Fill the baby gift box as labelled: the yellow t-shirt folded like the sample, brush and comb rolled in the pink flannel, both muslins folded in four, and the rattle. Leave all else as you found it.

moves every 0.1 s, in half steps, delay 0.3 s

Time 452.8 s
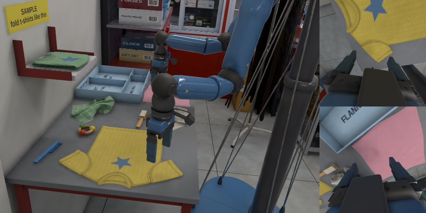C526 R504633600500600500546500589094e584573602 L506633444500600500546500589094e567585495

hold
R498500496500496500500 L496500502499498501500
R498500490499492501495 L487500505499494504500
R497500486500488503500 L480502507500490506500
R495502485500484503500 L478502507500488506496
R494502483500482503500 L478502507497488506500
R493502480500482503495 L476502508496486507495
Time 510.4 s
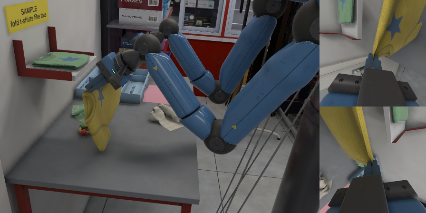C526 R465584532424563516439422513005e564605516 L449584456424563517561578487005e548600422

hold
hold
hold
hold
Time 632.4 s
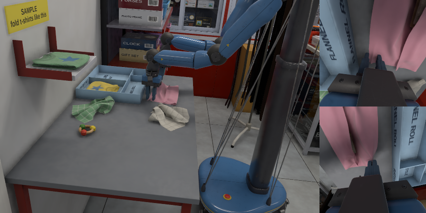C526 R507641641491600501401491507002e590589654 L495654597500600500596500473018e569581570

L504502498500500500494
L507502498500500500494
L506502500500500500495
L503502500
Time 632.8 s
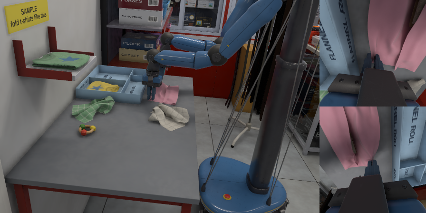C526 R507641641491600501401491507002e590589654 L496654597500600500596500473003e570582570

hold
L501502499
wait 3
L503494497500498500500
R501498499500500503500 L504484496500496500500
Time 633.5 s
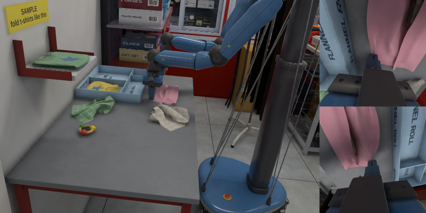C526 R507641641491600501401491507002e590589654 L496654597499600500596501473002e570582570

L501478496501496501500
R503498500500500503500 L504476496500494503500
R504496501500500503500 L507474493500490506500
R506494500502500504500 L509472490502488507500
R507492498500500506500 L516474485502486507500
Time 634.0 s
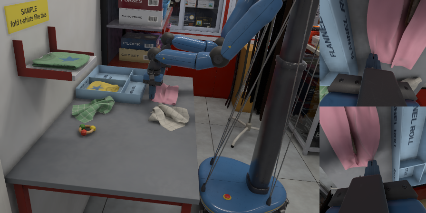C526 R507641641490599501401490507002e591590654 L496652596499600501597501475002e572583569

R510494498500500506500 L520474483502484510500
R511494499500500506500 L522478485501486511500
R513492501500500508500 L522480488501490511500
R517492499500500508500 L527482492501494514500
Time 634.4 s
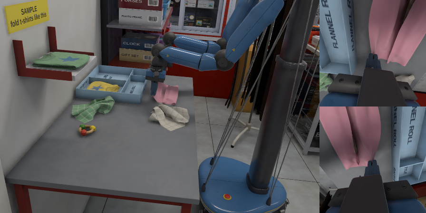C526 R508640641487599501401487507002e594591655 L499646594494600501599506484002e578587566

R520492499502500510500 L528486493501498514500
R524492500501500511500 L529488494501500514500
R528492499501500511500 L532488494501500514500
R530494500502500513500 L532492494499500516500
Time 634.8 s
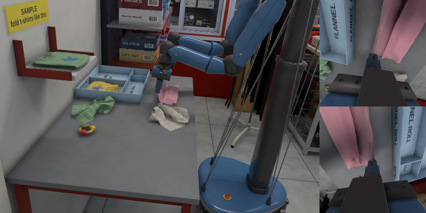C526 R511638641481598501402481507002e600592655 L504641591484599501598516492002e588591563

R530496500502502513500 L529496494501500517500
R527500500501502514500 L529500494501500517500
R525504499502500515500 L528506496501500514500
R527510500502500515500 L527512497501500514500
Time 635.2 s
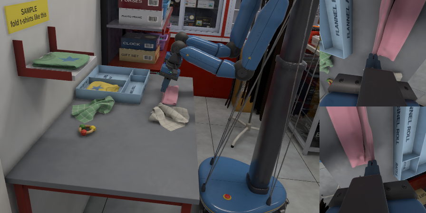C526 R517637640472596502404472507002e610595657 L511638590473596502596527493002e600594559

R526516502502500515500 L527516497499500516500
R524518500502500515500 L525518496499500516500
R521518500502500515500 L522518496501500514500
R518522501501500514500 L521522498501500514500
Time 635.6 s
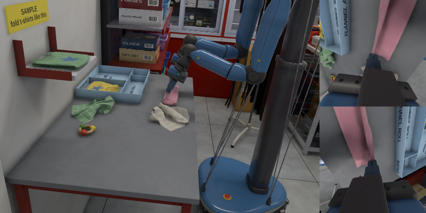C526 R523638640460592503408460507002e624596660 L518640590460592504591540493002e615596553

R517526502501500514500 L518526498501500514500
R514528499502500513500 L515526498501500511500
R511524499502502510500 L513522498499500510500
R506514503 L507512498
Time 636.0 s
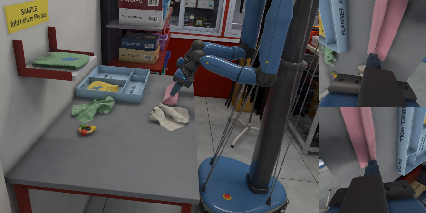C526 R527642639452587503413451506002e631596663 L522643589452587504587549493002e622596550

hold
L499502499
hold
R501502501 L501502499
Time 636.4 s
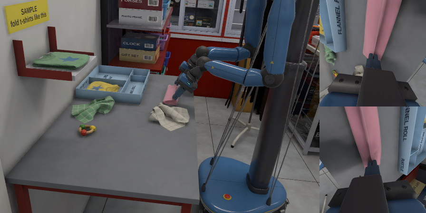C526 R530646639445584504417445507002e637595665 L525647589446584505583555493002e626595547

R508502500 L508502497
R516504501501500501500 L514504497499498501500
R518506501 L520506496500498503500
R521506500500500503500 L524506497
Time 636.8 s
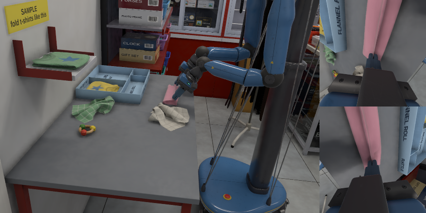C526 R530647639445584504417445507002e637595665 L525647589446584505584555493002e627595546

R518504501 L521504498
R516504501 L517504496499500501500
R507504501
L501502499
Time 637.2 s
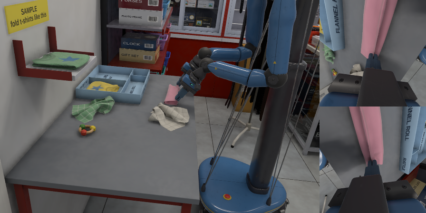C526 R534647639444583504417444506002e640594667 L529648589444583505583556494002e630594544

hold
hold
hold
R507500501 L507502498
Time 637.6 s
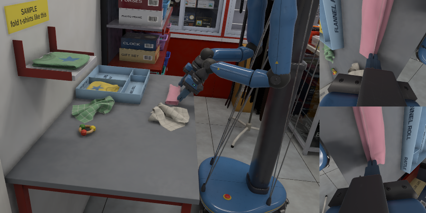C526 R535648639444583504418444506002e642594668 L531648588444583505582556494002e632594543

R513500501 L513502498500500497500
R517500502501500499500 L517500496
R518500501500500497500 L520500496
R520498499 L521502498497500497500
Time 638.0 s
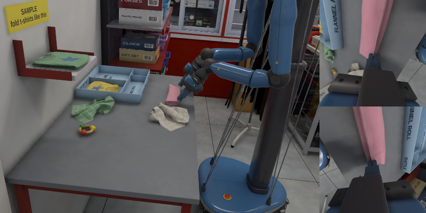C526 R536648638444583504418444506002e643594668 L532648588444583505582556494002e632594542

R521498500501502496500 L521502498
R520500502 L521500498500500497500
R517500502 L518500498500500497500
R514500499501500499500 L515502498
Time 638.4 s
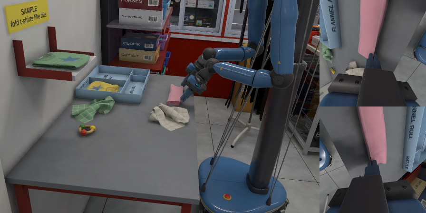C526 R540647638445583503417445506002e645593670 L536648588445583504583555494002e634593540

R511500499 L513502498
L507502498499500499500
R503502503
hold
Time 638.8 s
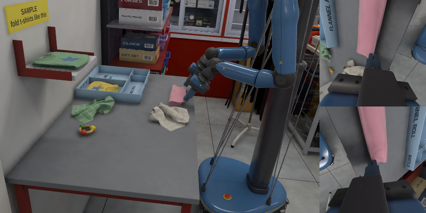C526 R544647638446584504416446506002e646592671 L540648588446584505584554494002e636592538

hold
hold
hold
hold
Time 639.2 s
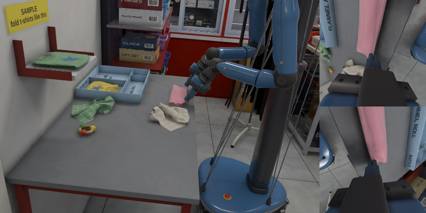C526 R544647638447584504416446506002e647592672 L541648588447584504584554494002e636592538

hold
hold
hold
hold
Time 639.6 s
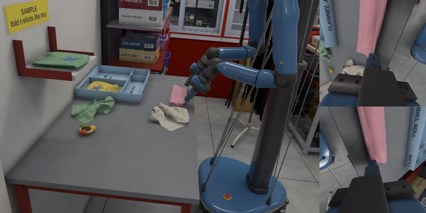C526 R545647638447584504416446506002e647592672 L541648588447584504584554494002e636592538

hold
hold
hold
hold
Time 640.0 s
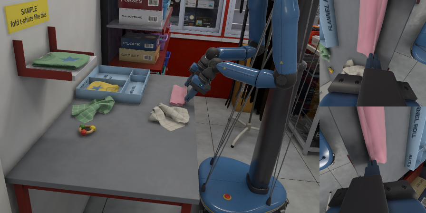C526 R545647638447584504416446506002e647592672 L541648588447584504584554494002e636592538

R501504501500500500510 L500504497499500499510
R501508501 L501506499
R501510501 L501508499
R501508501501502499516 L501506499500500500516
R501506501 L500504500
R500504500500500500506 L501504501500500500506
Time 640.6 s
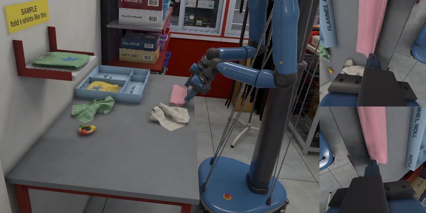C526 R545648638446584504416446506003e647592672 L541649588447585504584553493003e636592538

R503502500 L503502500
R506502500500500500503 L506500500500500500503
R510500498 L508498500
R513498498500500500503 L513498501500500500503
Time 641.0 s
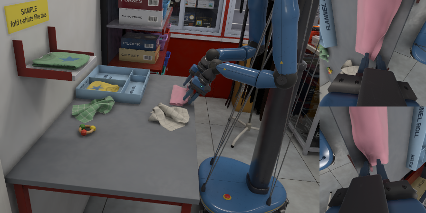C526 R545649638447585504416447506024e647592672 L542650587447585504584553493024e636592537

R513496498 L514498499
R513496498500500500505 L513494501500500500505
R508492497500500497500 L509488502500500497500
R504484496498500493505 L504482504500500494505
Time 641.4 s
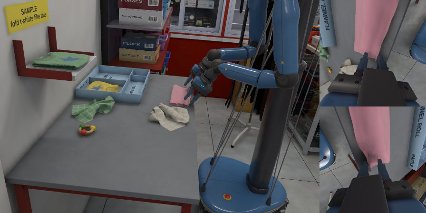C526 R548649638447585504416447507030e648592674 L544649587447585504584553494030e638592536

R503474494498500490500 L503476506500500492500
R503470494499500489505 L503472506499500489505
R501474493501500490500 L503474506499500489500
R501480493500500492500 L503480506498500490500
